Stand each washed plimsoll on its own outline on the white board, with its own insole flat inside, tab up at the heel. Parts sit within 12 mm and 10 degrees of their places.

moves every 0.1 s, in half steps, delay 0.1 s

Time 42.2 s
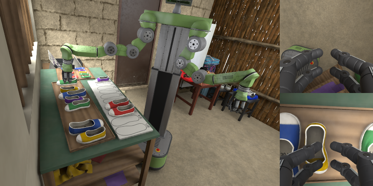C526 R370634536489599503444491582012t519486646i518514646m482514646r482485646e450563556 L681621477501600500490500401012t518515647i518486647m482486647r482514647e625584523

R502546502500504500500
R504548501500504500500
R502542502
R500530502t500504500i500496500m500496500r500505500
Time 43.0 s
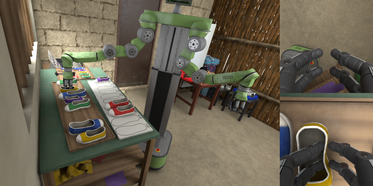C526 R370648537490599504446491584005t519490646i518511646m482511646r482490647e448567555 L681621477501600500490500401012t518515647i518486647m482486647r482514647e625584523

Rt500504501r500505500
Rt499500500i500499500m500501500r500501499
R502498502t500510495i500485493m500486493r500515492
Rt500519488i500471483m500472483r500529482
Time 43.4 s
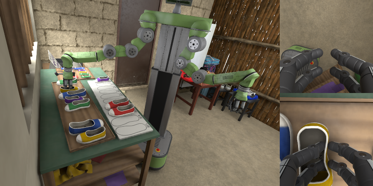C526 R370648537489599504446491584002t518492647i518510647m482509647r482492647e448567555 L681621477501600500490500401012t518515647i518486647m482486647r482514647e625584523

Rt500526483i500463474m500463475r500537474
Rm500466477
Rt500524485r500535475
hold
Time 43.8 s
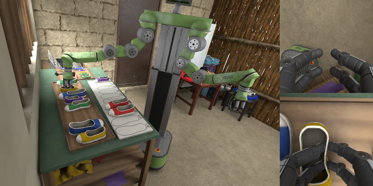C526 R370648537489599504446491584000t519495645i518508645m482506645r482495646e448568555 L681621477501600500490500401012t518515647i518486647m482486647r482514647e625584523

R504496499
Re508516500
Re506518501 Le500498500
hold
hold
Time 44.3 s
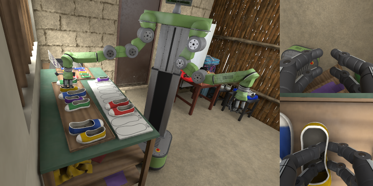C526 R370648536489599504446491584000t519495645i518508645m482506645r482495646e449569555 L681621477501600500490500401012t518515647i518486647m482486647r482514647e625584523

R502478502
R502458502
R502432502
R504418501500502500500
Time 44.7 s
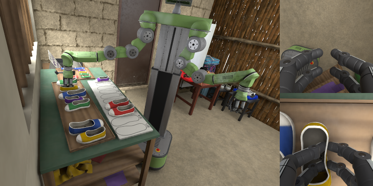C526 R370642536489599504446491584000t519495645i518508645m482506645r482495646e451568556 L681621477501600500490500401012t518515647i518486647m482486647r482514647e625584523

R509424504500508500500
R518446507500518498500
R531472512500534498500
R545490520500552500500
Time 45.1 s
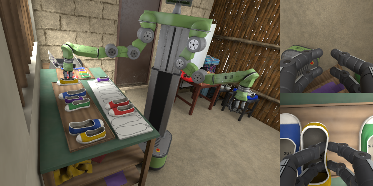C526 R372629537489599504451491587000t519495645i518508645m482506645r482495646e453565556 L681621477501600500490500401012t518515647i518486647m482486647r482514647e625584523

R556500526502566500500
R562498527502574500500
R566498528500576498500
R567500530500578498500
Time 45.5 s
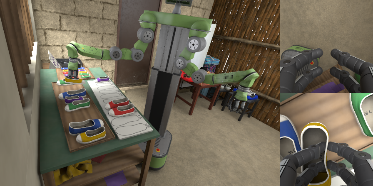C526 R384628542492599509502491600000t519495645i518508645m482506645r482495646e464572559 L681621477501600500490500401012t518515647i518486647m482486647r482514647e625584523

R565500530500578498500
R567500530502578498500
R567500530502578498500
R565500530502578498500
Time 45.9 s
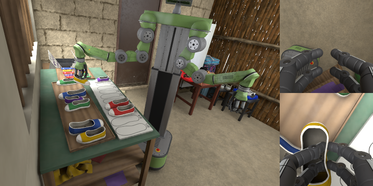C526 R399628549499599511556491583000t519495645i518508645m482506645r482495646e474577563 L681621477501600500490500401012t518515647i518486647m482486647r482514647e625584523

R565500530500578498500
R565500530500578500500
R565500532502578498500
R565500532500578498500
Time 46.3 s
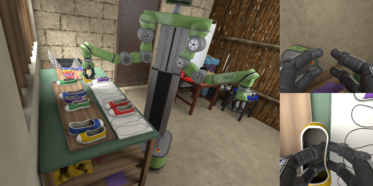C526 R411628554504599510589492546000t519495645i518508645m482506645r482495646e482580566 L681621477501600500490500401012t518515647i518486647m482486647r482514647e625584523

R565500532500578498500e553502520
R565502530502578498500
R565502530502580498500
R565504530500580498500
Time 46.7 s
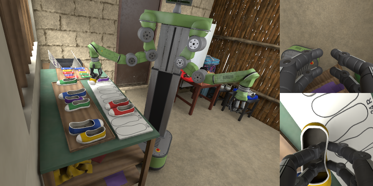C526 R425628560509599506599492490000t519495645i518508645m482506645r482495646e493582570 L681621477501600500490500401012t518515647i518486647m482486647r482514647e625584523

R563502533500578498500
R561502533500576498500e560506513
R559502529500570498500e557502509
R552502525500560498500e552500506
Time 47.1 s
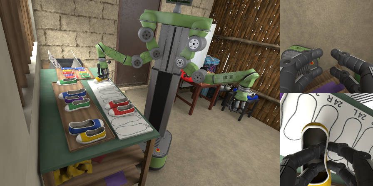C526 R440628567511599499573491432000t519495645i518508645m482506645r482495646e509585574 L681621477501600500490500401012t518515647i518486647m482486647r482514647e624584523

R540502517502542498500e539500503
R525502512502526498500e525500501
R511502506500512498500e510498500
hold
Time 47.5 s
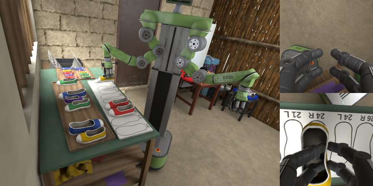C526 R448629570511599496551491414000t519495645i518508645m482506645r482495646e515585574 L681621477500600500490500401012t518515647i518486647m482486647r482514647e625584523

hold
hold
hold
Ri500464475m500468479
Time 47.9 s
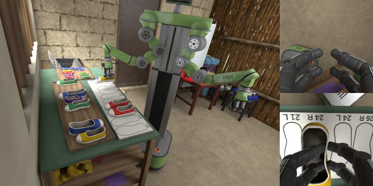C526 R448629570511599496551491414000t519495645i518508645m482506645r482495646e515585574 L681621477500600500490500401012t518515647i518486647m482486647r482514647e625584523

R498502500
hold
R498502502
hold
hold
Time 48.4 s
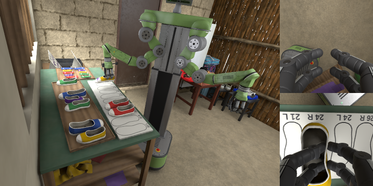C526 R447629570511599496551491414000t519495645i518508645m482506645r482495646e515585574 L681621477500600500490500401012t518515647i518486647m482486647r482514647e625584523

hold
R500514500
R500532500e504514499
R498548500e508514500
R498558500500500502500e508522500 Le500498500
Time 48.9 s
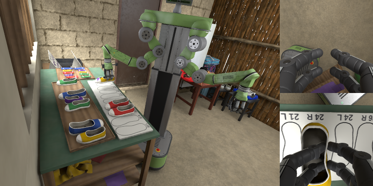C526 R447632570511599496551491414000t519495645i518508645m482506645r482495646e515587574 L681621477500600500490500401012t518515647i518486647m482486647r482514647e625584523

R498556502
R500546502
R500532500
R500522500t499518489i500471482m500475485r500527483
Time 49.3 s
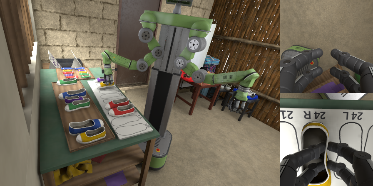C526 R447644570511599496551491414000t519495645i518508645m482506645r482495646e516592574 L681621477501600500490500401012t518515647i518486647m482486647r482514647e624583523

R500512502t500506497i500489495m500491496r500510495
R500506502t500499500i500501500m500501500r500499500
Rt500499500m500501500
Rt500499500i500502500m500502500r500499500
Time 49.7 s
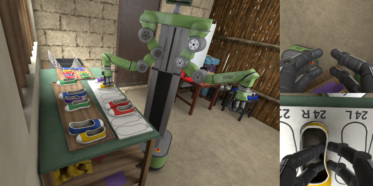C526 R447647570510599496551491414001t519493646i518509646m482508645r482492646e517594574 L681621477500600500490500401012t518515647i518486647m482486647r482514647e624583523

Rt500499500i500502500m500502500r500499500
Rt500497500i500503500m500503500r500497500
Rt500497499i500503500m500503500r500497499
Ri500501500m500501500
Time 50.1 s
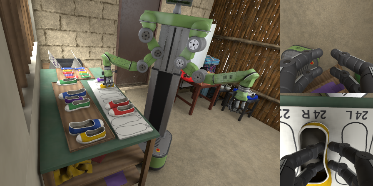C526 R447648570511599496551491414004t519491646i518511646m482510645r482491646e517594574 L681621477500600500490500401012t518515647i518486647m482486647r482514647e624583523

R500498500t500498500i500501500m500502500r500497500
R500486500500500502500t500498501m500502501r500497501
R500470502503500504500t500498501
R500448502503500506500t500498501i500501501m500502501
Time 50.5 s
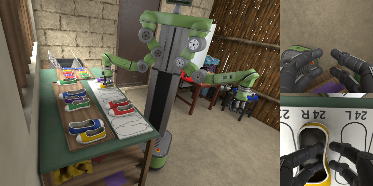C526 R447646570510599496551492414009t519488646i518513646m482512646r482487646e518593574 L681621477500600500490500401012t518515647i518486647m482486647r482514647e624583523

R498434500503500507500
R488442502504500509500
R472460503502500510500
R444480507502500508500
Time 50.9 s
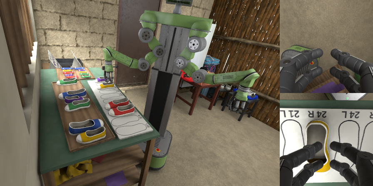C526 R446634570503600499551498414012t519486646i518514647m482513646r482486646e517589574 L681621477500600500490500401012t518515647i518486647m482486647r482514647e624583523

R420494509
R400500511501500504500
R386502512
R382500512500498508500
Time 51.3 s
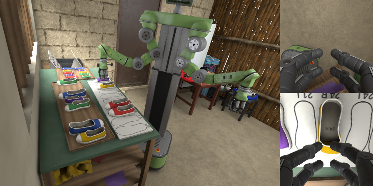C526 R428632572500600500551500414012t519486646i518514647m482514646r482486646e499589574 L681621477500600500490500401012t518515647i518486647m482486647r482514647e625583523

R382498512498498511500
R383498514496498513500
R383498514497498515500
R382500512497500515500
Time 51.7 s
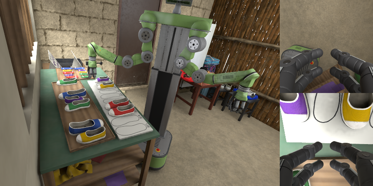C526 R405632574495600499553501415012t519486646i518514647m482514646r482486646e483588574 L681621477500600500490500401012t518515647i518486647m482486647r482514647e625583523

R382500512497500515500e418472508
R382500512497500515500
R386500512496500513500
R396500512498500513500
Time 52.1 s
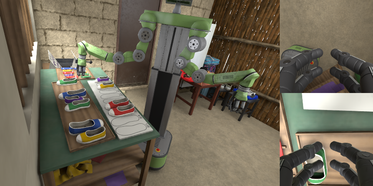C526 R376632577486599496553504415012t519486646i518514647m482514646r482486646e459580576 L681621477500600500490500401012t518515647i518486647m482486647r482514647e624583523

R410500511498498513500
R438500508498498511500
R462498505
R484500503
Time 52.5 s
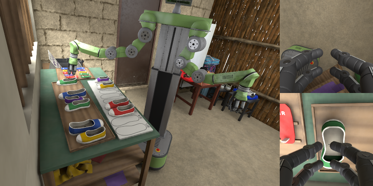C526 R360633579481598495553506416012t519486646i518514647m482514646r482486646e449574578 L680621477501600500490500401012t518515647i518486647m482486647r482514647e624583523

hold
hold
hold
hold
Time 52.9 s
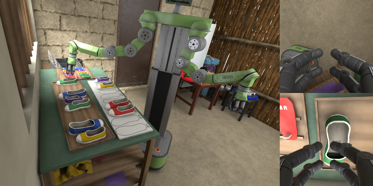C526 R358633579480598495553507416012t519486646i518514647m482514646r482486646e448573578 L681621477501600500490500401012t518515647i518486647m482486647r482514647e624583523

hold
R504498499
hold
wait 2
R500512500
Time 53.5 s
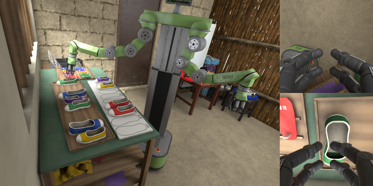C526 R358633579479598495553507416012t519486646i518514647m482514646r482486646e448573578 L681621477501600500490500401012t518515647i518486647m482486647r482514647e624583523

R498528500
R498542500
R498546500498498502500
R500544500
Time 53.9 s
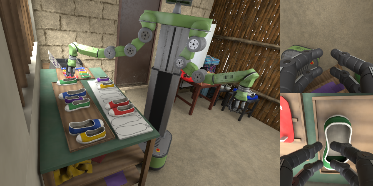C526 R357640578480598495553506416012t519486646i518514647m482514646r482486646e447574578 L681621477501600500490500401012t518515647i518486647m482486647r482514647e624583523

R502536502t500502500i500497499m500498500r500502500
R502524502t500504500i500494499m500496500r500505500
R502516502t500505500i500495500m500496500
Rt500504500i500496500m500496500r500505500
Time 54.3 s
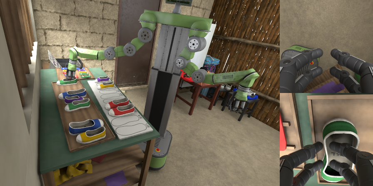C526 R357647578479598494554506416006t519489646i518511646m482511646r482489647e447575578 L681621477501600500490500401012t518515647i518486647m482486647r482514647e624583523

R502500500t500499500i500496500m500496500r500505500
Ri500495500m500500501r500505500
Rt500506498i500493497m500493497r500507497
Rt500517492i500479488m500478488r500522487
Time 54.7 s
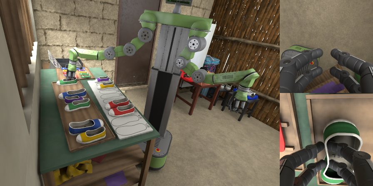C526 R357648578479598494554506416002t519489646i518507647m482510647r482492647e447576578 L681621477501600500490500401012t518515647i518486647m482486647r482514647e624583523

Rt500525486i500467477m500466477r500534476
Rt500526484i500465474m500464474r500535474
Ri500465475m500465476r500534476
Rt500524485
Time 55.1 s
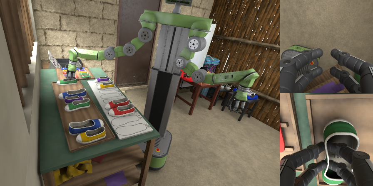C526 R357648578479598494554506416000t519493645i518506645m482507645r482494645e447576578 L681621477501600500490500401012t518515647i518486647m482486647r482514647e624583523

hold
R502496502
R502494502
hold
hold
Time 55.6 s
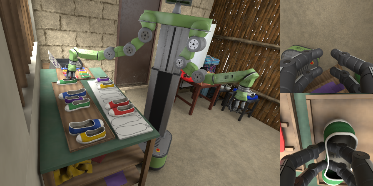C526 R357648578479598494554506416000t519493645i518506645m482507645r482495645e447576578 L681621477501600500490500401012t518515647i518486647m482486647r482514647e624583523

hold
R502480502
R502458502
R502432502
R504416501
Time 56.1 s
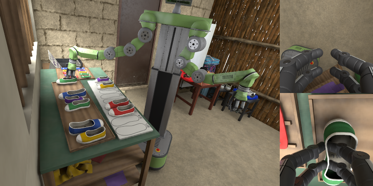C526 R357642578479598494554507416000t519493645i518506645m482507645r482495645e448575578 L680621477501600500490500401012t518515647i518486647m482486647r482514647e624583523

R514424499
R532446496
R559472491500502498500
R585488486
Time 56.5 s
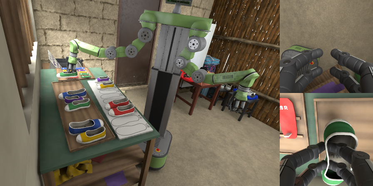C526 R362628578478597494554507416000t519493645i518506645m482507645r482495645e454577577 L681621477501600500490500401012t518515647i518486647m482486647r482514647e624583524

R606498482500502500500
R621500481500502500500
R626500480500502498500
R628500479499502496500
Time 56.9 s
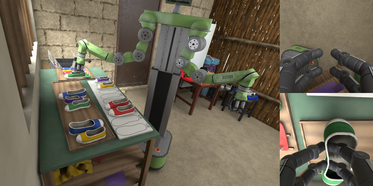C526 R381628574478597495552507415000t519493645i518506645m482507645r482495645e470586575 L681621477501600500490500401012t518515647i518486647m482486647r482514647e624583524

R626500480499504496500
R623502481
R610502479500502498500
R595502476500502498500
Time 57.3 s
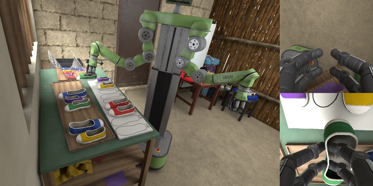C526 R408628570478597495550507414000t519493645i518506645m482507645r482495645e494593574 L681621477501600500490500401012t518515647i518486647m482486647r482514647e624583524

R577502475i500465475r500533478
R558502473499502496500
R528504468e524494499
R516504468500502498500
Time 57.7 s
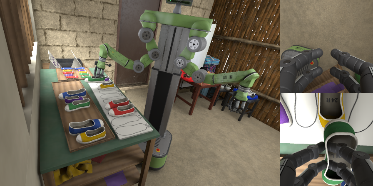C526 R425628564478598496549507413000t519493645i518506645m482507645r482495645e509595574 L681621477501600500490500401012t518515647i518486647m482486647r482514647e624583524

R577504489
R655504511
R646498517
R573494510
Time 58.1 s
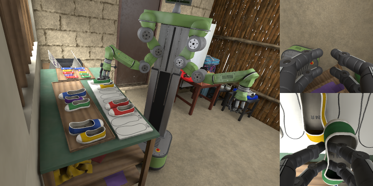C526 R442629561479598496548507413000t519493645i518506645m482507645r482495645e527594576 L680621477501600500490500401012t518515647i518486647m482486647r482514647e624583524

R517500505
hold
hold
B503503500
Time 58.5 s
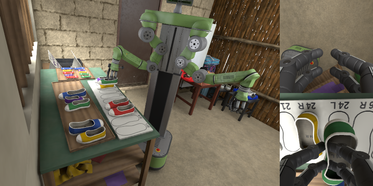C526 R452628563479598496548507413000t519493645i518506645m482507645r482495645e536593578 L681621477500600500490500400012t518515647i518486647m482486647r482514647e624583524

B510512500
B520524500
B529535500
B535542500
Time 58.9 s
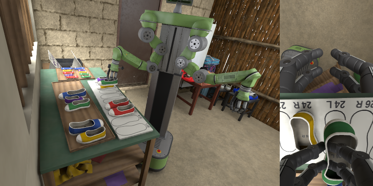C526 R455629557479598495548506413000t519493645i518506645m482507645r482495645e541593568 L684620471501600499490499401012t518515647i518486647m482486647r482514647e630583513

B538545500
B537543500
B532538499
B524529499
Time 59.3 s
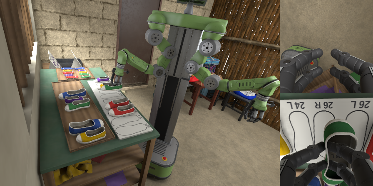C526 R468628532479598496548507413000t519493645i518506645m482507645r482495645e553593546 L698622447500600501490501401012t518515647i518486647m482486647r482514647e641583492

B515519500
Rt499525484i500465474m500466477r500532478
R495500507
hold
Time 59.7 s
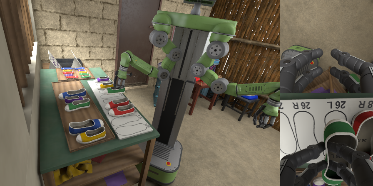C526 R472628525479598496548507413000t519493645i518506645m482507645r482495645e555593541 L702622440500600500490500401012t518515647i518486647m482486647r482514647e644583487

hold
hold
hold
hold
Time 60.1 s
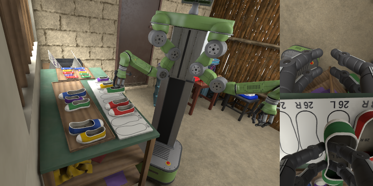C526 R471629526479598496548506413000t518493645i518506645m482507645r482495645e555593541 L701621441501600500490500401012t518515647i518486647m482486647r482514647e645583487

hold
hold
R499502504
R500516502
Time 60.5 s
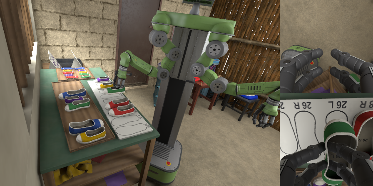C526 R471628526479598496548507413000t518493645i518506645m482507645r482495645e556593541 L701621440500600500490500401012t518515647i518486647m482486647r482514647e645583487

R500532502498498500500
R500548502
R503556504
R503556504
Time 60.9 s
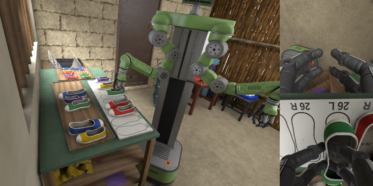C526 R471635526479598495549506413000t518493645i518506645m482507645r482495645e557595541 L701621440500600500490500401012t518515647i518486647m482486647r482514647e645583487

R498548502
R498534500e504518501 Le500498500
R500522500t500519489i500472482m500473484r500525485
R500512500t500507497i500489495m500490496r500509496
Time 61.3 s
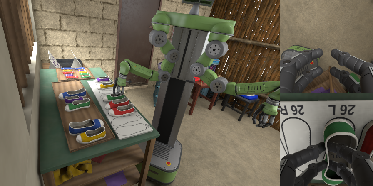C526 R472646526479598495549506413000t518493645i518506645m482507645r482495645e559599541 L701621441500600500490500401012t518515647i518486647m482486647r482514647e644583487

R500506502t500499500i500501500m500501500r500499500
Rt500499500i500501500r500499500
Rt500499500i500501500m500501500r500499500
Rt500498499i500501499m500501499r500499499
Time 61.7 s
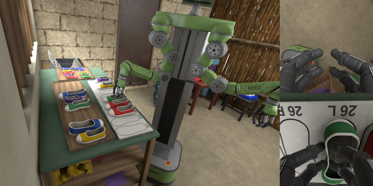C526 R472647526479598495549506413001t519491645i518509646m482510646r482492646e560599541 L701621440500600500490500401012t518515647i518486647m482486647r482514647e645583487

Rt500498499i500502499m500502499r500498499
Rt500498499
R498500500t500499500i500501500
Rt500499501i500503501m500501501r500497501
Rt500498501i500503501m500502501r500497501
R498502500t500498501i500503501m500502501r500497501
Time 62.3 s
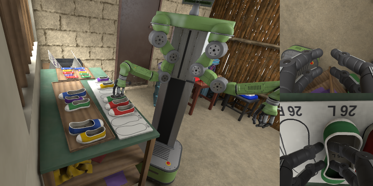C526 R472647526479598495549506413007t519488645i518511646m482512645r482489646e560599541 L701621440500600500490500401012t518515647i518486647m482486647r482514647e645583487

R496504501t500498501i500502501r500498501
Rr500498501
hold
Ri500501500r500499500
hold
R498494502500500498500
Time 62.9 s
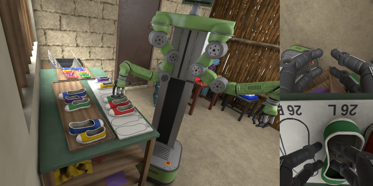C526 R471648526479598495549506413011t519486646i518513647m482513646r482486647e559599541 L701621440500600500490500401012t518515647i518486647m482486647r482514647e645583487

R498480502501500494500
R498462500502500489500
R498444500505498485500
R464440491505500483500
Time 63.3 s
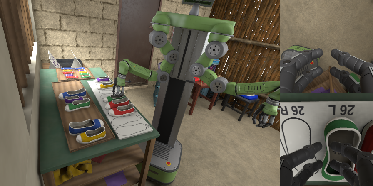C526 R472642526484599496549504413012t519486646i518514647m482513646r482486647e554597540 L701621440500600500490500401012t518515647i518486647m482486647r482514647e645583487

R397452471503500483500
R361466455503500483500
R409482450504500487500
R470494449502498491500
